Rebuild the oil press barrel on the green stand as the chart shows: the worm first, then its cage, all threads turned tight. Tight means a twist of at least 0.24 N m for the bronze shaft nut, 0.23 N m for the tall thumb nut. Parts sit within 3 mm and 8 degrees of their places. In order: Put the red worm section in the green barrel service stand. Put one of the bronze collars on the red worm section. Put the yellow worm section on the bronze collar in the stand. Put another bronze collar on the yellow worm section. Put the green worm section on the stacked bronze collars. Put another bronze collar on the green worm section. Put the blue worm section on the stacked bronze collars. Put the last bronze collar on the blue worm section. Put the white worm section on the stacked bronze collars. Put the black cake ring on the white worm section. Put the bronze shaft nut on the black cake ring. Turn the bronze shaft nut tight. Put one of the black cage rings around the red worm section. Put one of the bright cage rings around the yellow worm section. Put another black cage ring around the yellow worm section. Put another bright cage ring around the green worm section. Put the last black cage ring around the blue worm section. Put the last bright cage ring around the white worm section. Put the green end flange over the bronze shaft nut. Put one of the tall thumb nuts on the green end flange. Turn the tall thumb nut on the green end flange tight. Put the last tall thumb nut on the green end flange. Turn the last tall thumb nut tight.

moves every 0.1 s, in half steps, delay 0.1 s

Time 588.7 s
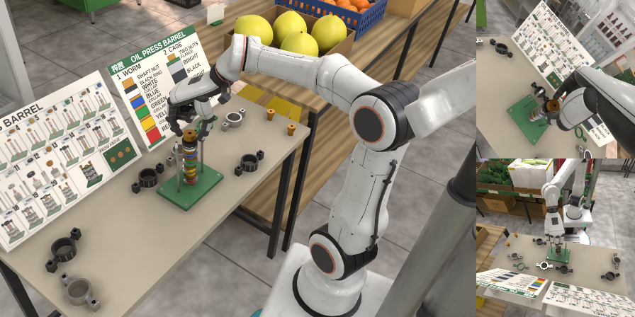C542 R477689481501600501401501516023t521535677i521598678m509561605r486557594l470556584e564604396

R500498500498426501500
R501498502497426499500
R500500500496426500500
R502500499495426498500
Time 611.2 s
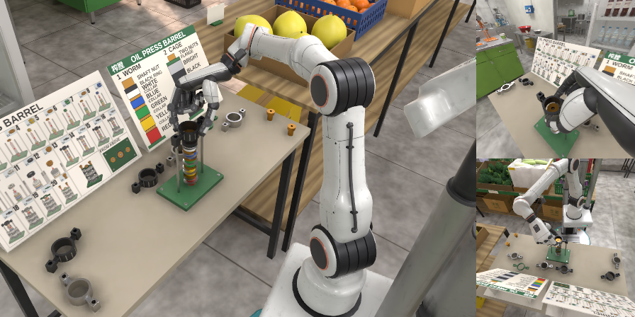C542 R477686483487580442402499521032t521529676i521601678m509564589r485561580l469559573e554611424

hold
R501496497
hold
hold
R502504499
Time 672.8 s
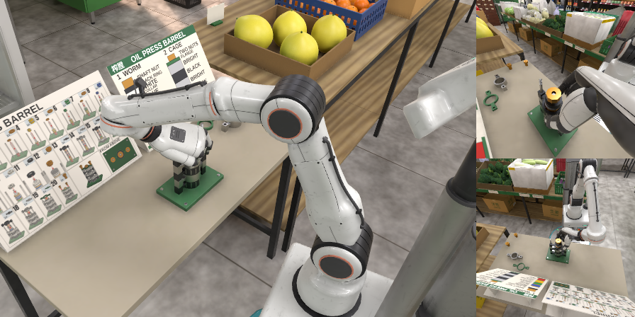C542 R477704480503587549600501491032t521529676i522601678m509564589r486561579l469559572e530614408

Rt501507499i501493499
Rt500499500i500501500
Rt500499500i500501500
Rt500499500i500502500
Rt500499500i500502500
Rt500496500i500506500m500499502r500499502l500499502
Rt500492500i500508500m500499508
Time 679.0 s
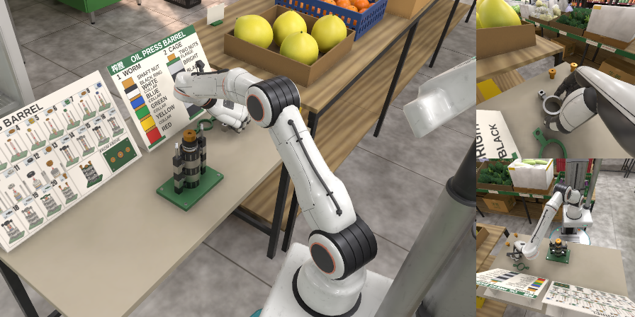C542 R510736561505587550599500490037t521526677i521606678m509562605r486557593l470555585e526639450

Rt500504500i500494500
Rt500501500i500499500
Rt500510498i501490498m500500498r500501499l501500499
Rt502521496i503480496m500499495r500500496l501501496
Rt502528493i503472493r500500496
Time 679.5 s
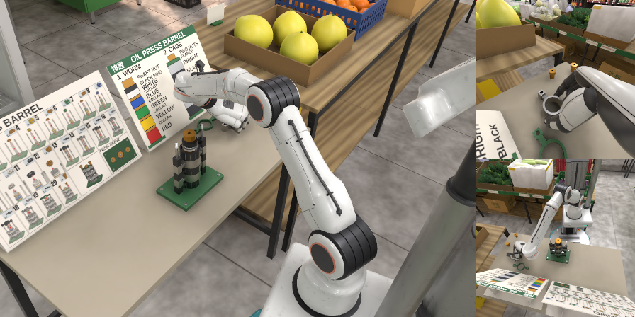C542 R510736561505587550599500490032t521529677i522603678m509562603r486557592l470556583e526639450

Ri503473493m500500495r500500496l501501496
Rt502528494i503472493m500500495r500500496l501501497
Rm500500496r500500496l501501497
Rm500500496r500501496l500501497
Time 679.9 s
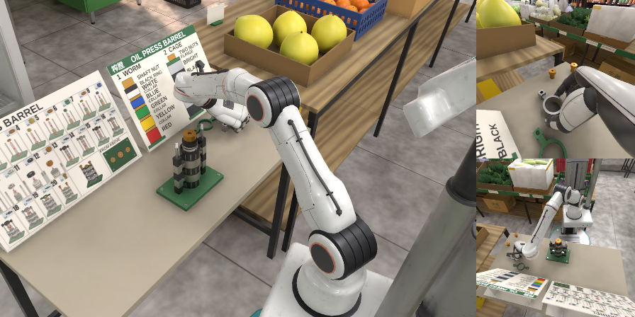C542 R510736561505587550599500490031t521529676i521602678m509561596r486557586l470557578e526639450

Rm500500496r499501496l500500497
R501494497m500500496r499501496l500501497
R501480497m500501496r499501497l500501497
R502462495
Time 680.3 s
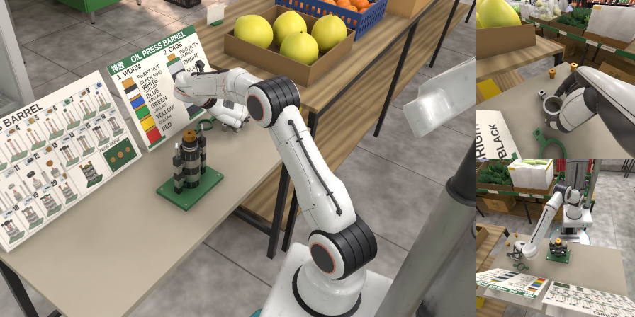C542 R510735561505587550599500490031t521529677i521602678m509562591r486558582l469559574e526639449

R500440485m500502498r500502498l500501498
R501428469
R501424445
R500428423r499502499
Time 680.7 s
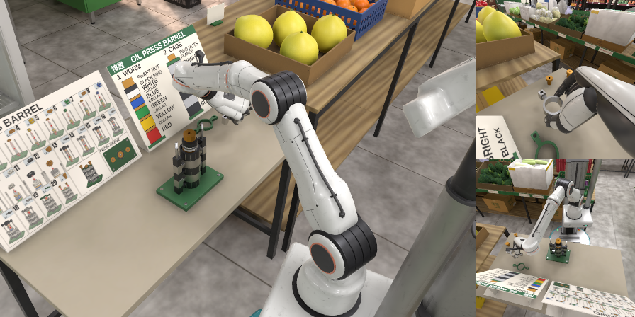C542 R510721554505587550599500490032t521529677i521602678m509564589r486560580l469560572e530630442

R498432410
R500434405
R500436405
R500436405
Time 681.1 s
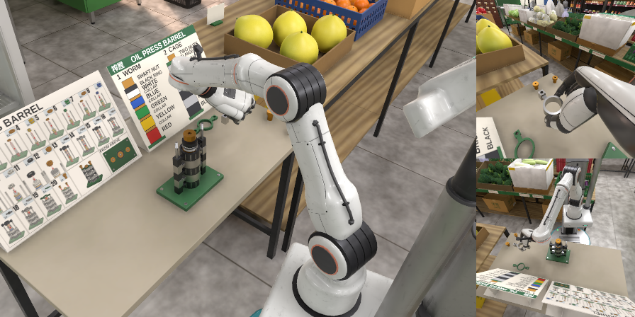C542 R510709537505586550600500490032t521529677i521602678m509564589r485561579l469560572e534620431

R500438405497502499500
R499438403
R500438405
R498438406
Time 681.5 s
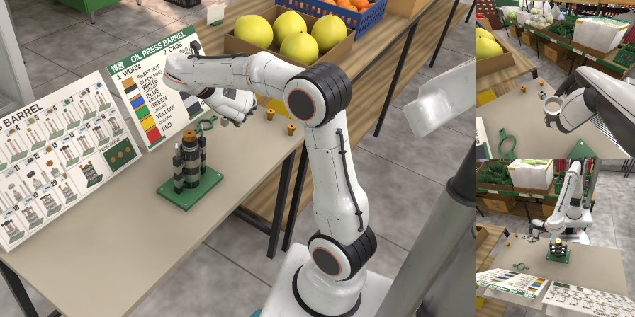C542 R509694515505586550600500490032t521529677i521602678m509564589r485561579l469560572e544610413

R496438405
R490440408
R473448409
R450460417
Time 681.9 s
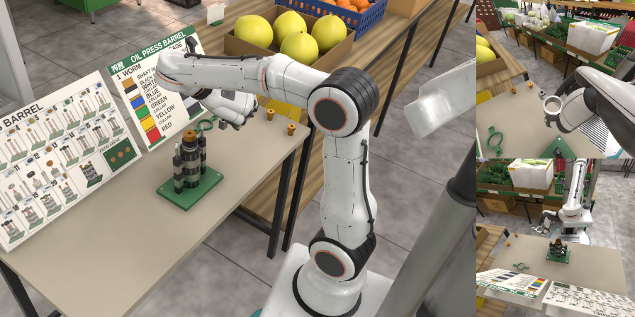C542 R506682495505586550600500490032t521529677i521602678m509564589r485561579l469560572e551606403

R424476432
R408490448
R405502462
R417506473
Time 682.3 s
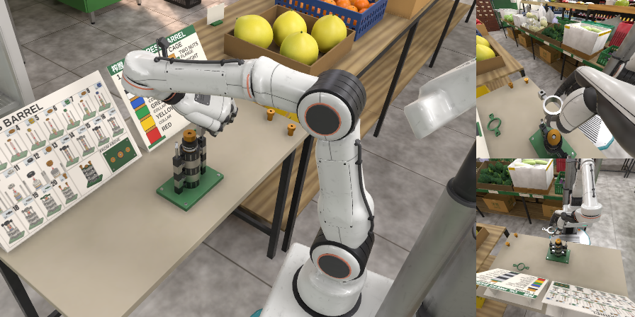C542 R488679483506587550599499489032t521529677i521602678m509564589r485561579l469560572e542609404

R439504482
R457502487
R475500494499500503500
R489498496
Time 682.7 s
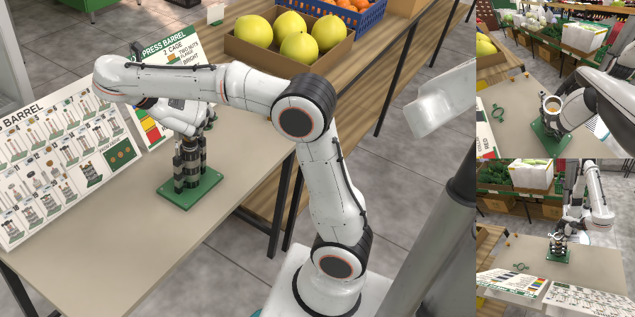C542 R478680480507587549599499489032t521529677i521602678m509564589r485561579l469560572e534612406

hold
hold
hold
hold
hold
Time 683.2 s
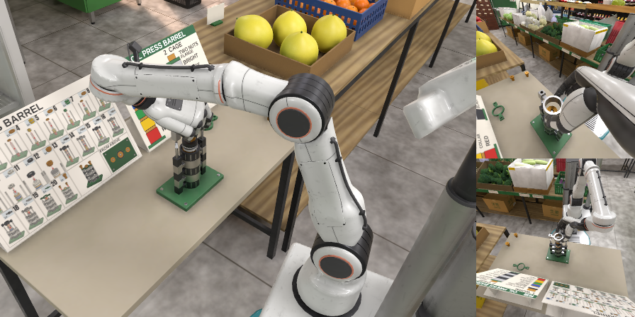C542 R477680480506587549599500489032t521529677i521602678m509564589r485561579l469560572e533612406

R503498501
hold
R503498501
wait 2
R502500499502500499500
R501506502504500500500
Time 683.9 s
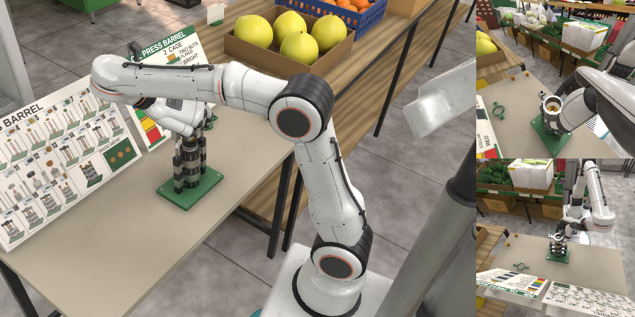C542 R477680480506587549599500489032t521529677i521602678m509564589r485561579l469560572e533612406

R501508502
R504508498
R504510498
R504512498
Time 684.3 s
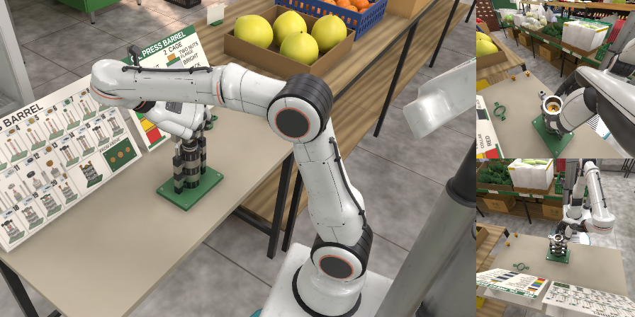C542 R477682480506586551599500489032t521529677i521602678m509564589r485561579l469560572e533612406

R502514499
R502512499
R502506499
hold
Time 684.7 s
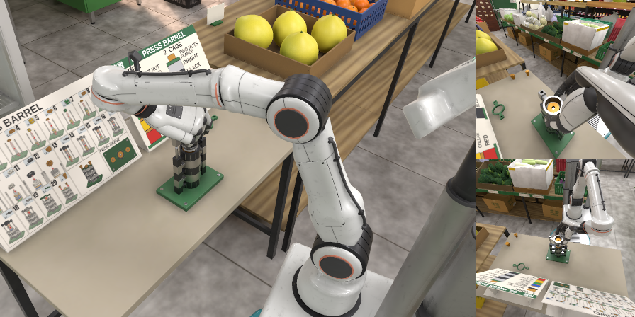C542 R477686480506586551599500489032t521529677i521602678m509564589r485561579l469560572e532612406

hold
R504504498500498500500
R504512498
R502514499
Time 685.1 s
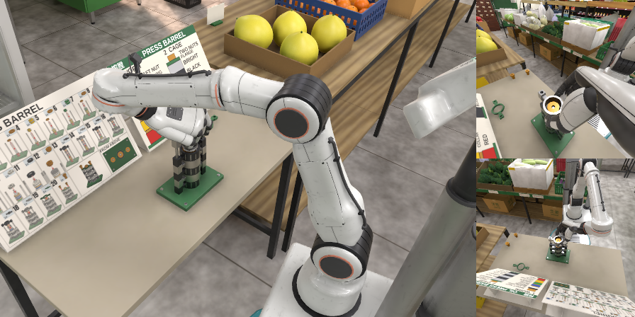C542 R477688480506586551599500490032t521529677i521602678m509564589r485561579l469560572e532612406

R502512499
R502512499498500501500
R502510499
R502506499
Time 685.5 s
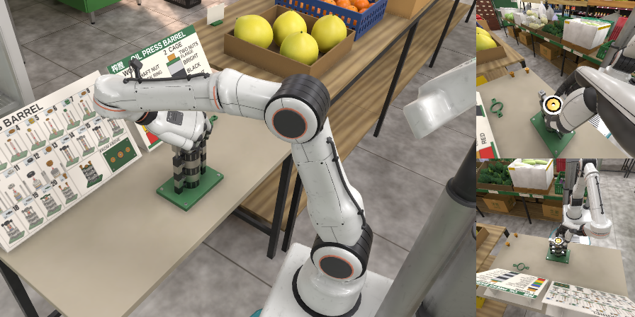C542 R477691480506586550599500489032t521529677i521602678m509564589r485561579l469560572e532613407

hold
hold
hold
R504504498
R504514498
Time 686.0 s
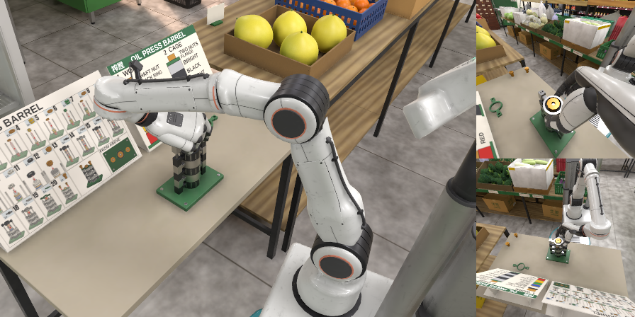C542 R477692480505586550599500490032t521529677i521602678m509564589r485561579l469560572e531613407

R502518499
R502514499
R502510499
R502508499
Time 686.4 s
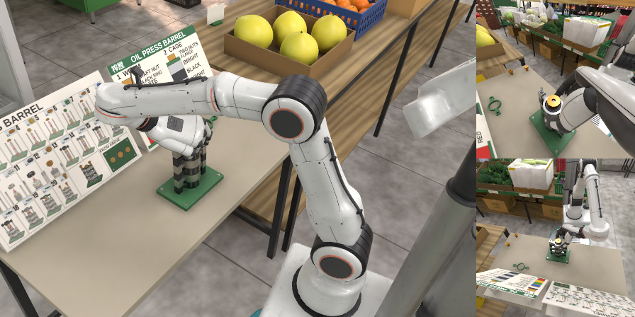C542 R477696480506586550599500490032t521529677i521602678m509564589r485561579l469560572e530613407

hold
hold
R503484501t501521496i503479496
R504464500t500507499i501493499
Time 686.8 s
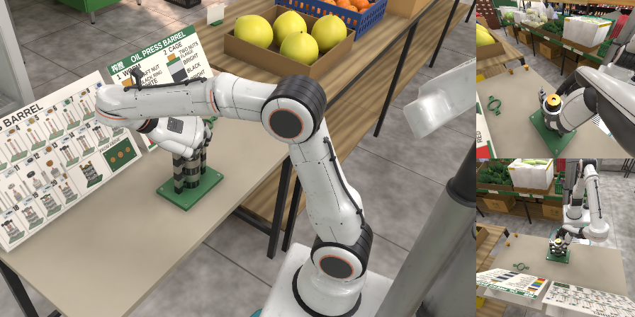C542 R477696480506586550599500490032t521529677i521602678m509564589r485561579l469560572e530613407

R504442498t500499500i500501500
R503434501t501499500
R510436513500492500500t501499500i500501500
R521450530496484500500t500497500i500503500m500499502r500499502l500499502
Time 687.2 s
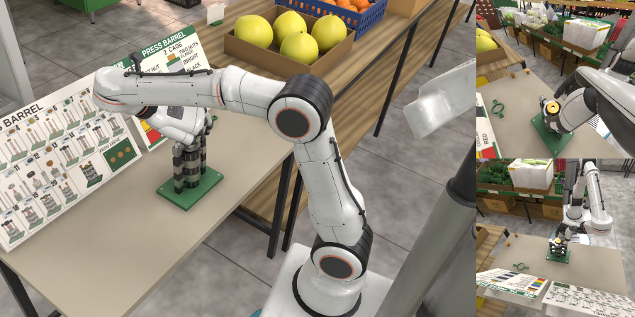C542 R477683481504587550600500492035t521528677i521604678m509564589r485561579l469560572e535611406

R533488547493478499500t500492500i500509500m500499508
R538530557493476499500t500488500i500513500m500497510r500497508l501497507
R539550561493474499500t501485500i501516500m500499510r500498506l502496506
R538550562493474499500t501483500i501517500m500500507l501498507
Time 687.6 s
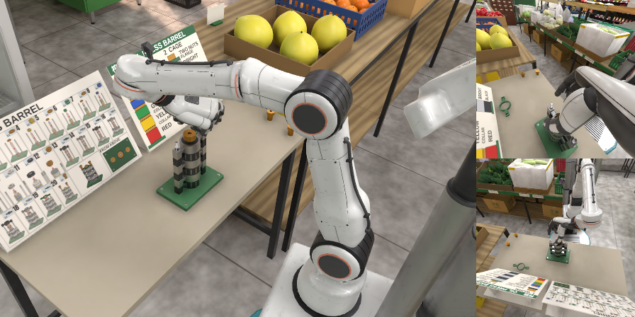C542 R484686493496589544599500510053t521515677i521618678m509561600r486558587l469556579e542609406

R534548564493472499500t500483500i500517500m500501505r501498505l501500505
R529548566493472499500t500483500i500516500
R521548570493472499500r500500503l501500502
R514546573493472499500t500491500i500506500r500501502
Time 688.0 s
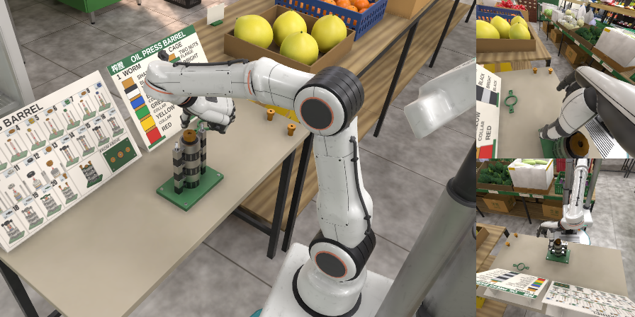C542 R490697507488592537595500530086t521493677i521640678m509562605r486556591l470556584e545608408

R509544575494472496500i500504500r500501502l500500501
R503540578494474496500m500500501
R495538579494474496500
R491536579495472498500
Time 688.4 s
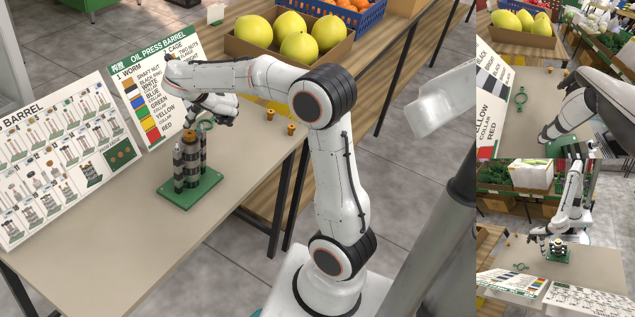C542 R491705521485594529589500546092t521489676i521642678m509562605r486557593l470556585e543610413

R491536579497472497500
R491536579496472495500
R488538578496472495500
R488538578497474497500
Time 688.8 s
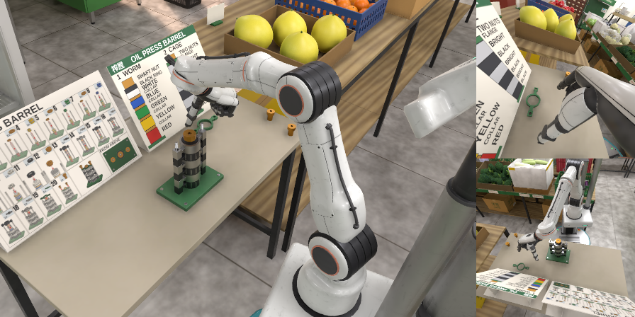C542 R488715540483597519575500566092t521489676i521642678m509562606r486557593l470556585e538617427

R488540574497474497500
R489544567498474496500
R492546550498480496500
R495544536499486498500
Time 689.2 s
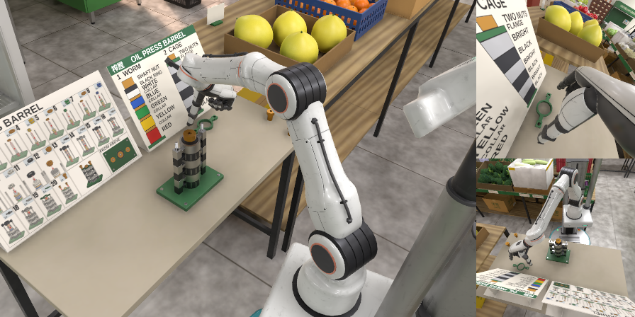C542 R486724554484598512562501578092t521489676i521642678m509562606r486557593l470556585e534624437

R497536517
R501528506503498501500
R500518500
hold
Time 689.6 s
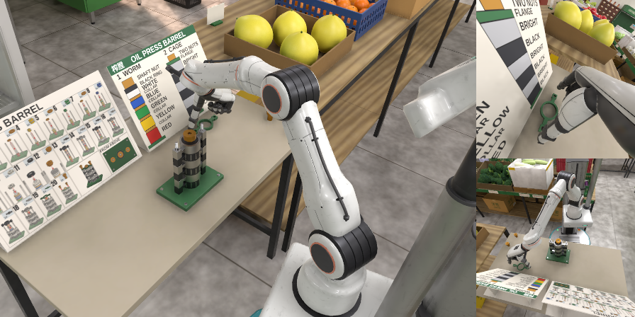C542 R486731557484598512559500580092t521489676i521642678m509562606r486557593l470556585e533627441

R499502498
hold
hold
hold
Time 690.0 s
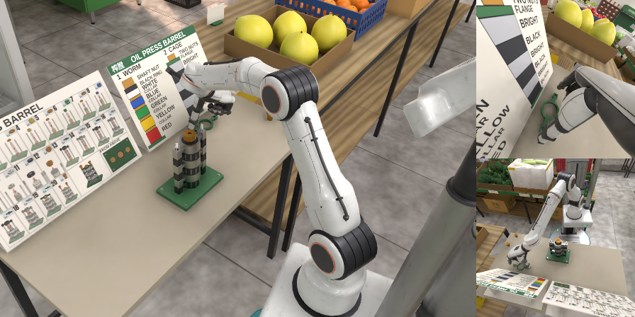C542 R485731557483598512560500580092t521489676i521642678m509562606r486557593l470556585e533627441

hold
hold
R501496497
R500496496
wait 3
R501510497
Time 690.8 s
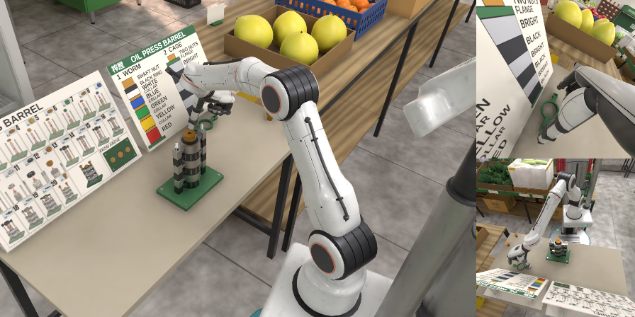C542 R485731556483598512560500580092t521489676i521642678m509562606r486557593l470556585e533627440

R503524497
R503526497
R501518497
R501514497
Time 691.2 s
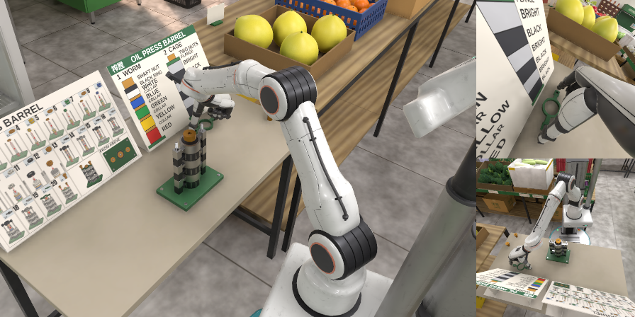C542 R485736556483598512560500580092t521489676i521642678m509562606r486557593l470556585e532628442

R501512497
R502506499
Ri500502499
hold
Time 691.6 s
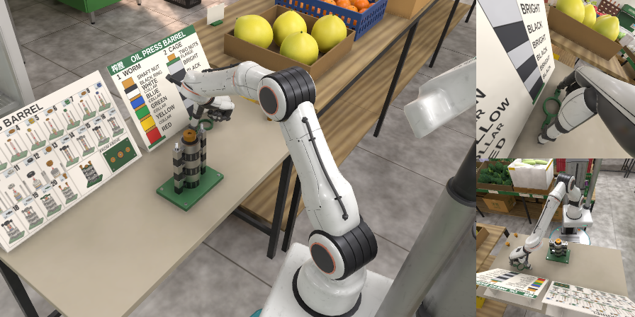C542 R485737556483598512559500580092t521488676i521642678m509562606r486557593l470556585e532629442

Ri500503499
Rt500504500i500502499
Rt500506500i500499499
hold
Rt500508501
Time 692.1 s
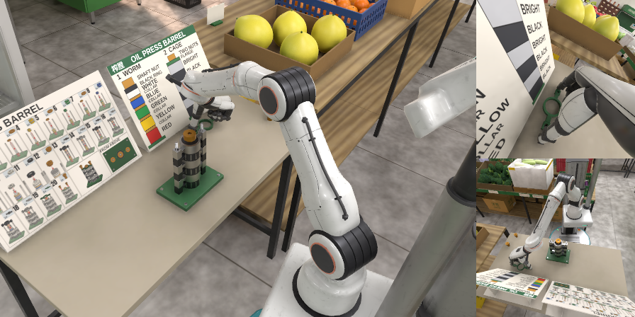C542 R485737556483598512559500580089t521490676i521639679m509562606r486557593l470556585e532629442

Rt500509501i500506499
hold
Rt500510502i500497501m500500498r499500499l501500499
Rt500519502i500485503m500499495r499500496l501500496
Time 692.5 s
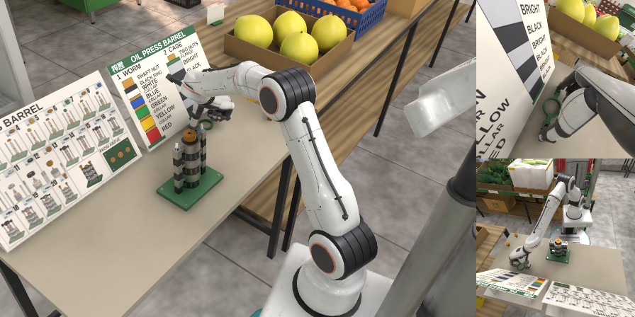C542 R485737556483598512559501580087t521494676i521642678m509562606r486557593l470556585e532628442

Rt501526502i501478504
Rm500500495r500500496l501501496
Rt500526502m500500495r500501496l501501496
Rt500525502i500483503m500500496r500501496
